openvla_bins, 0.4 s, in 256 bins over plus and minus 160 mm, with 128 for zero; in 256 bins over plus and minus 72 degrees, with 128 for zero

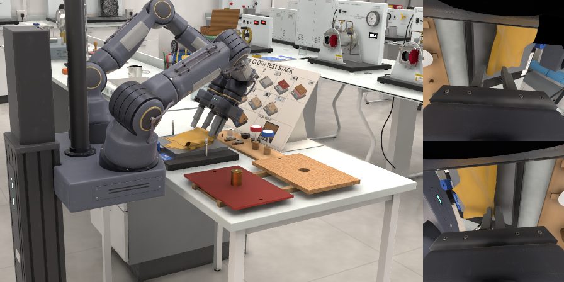R 6 -23 1926, -45 89 1, 73 37 57, 6. L -45 -52 2012, -45 89 0, -73 -37 -57, 34. Base. Camera 593, 2 -96 -28

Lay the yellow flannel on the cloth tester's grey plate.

150 101 133 133 130 121 78 150 101 132 132 130 121 80 128 128 128
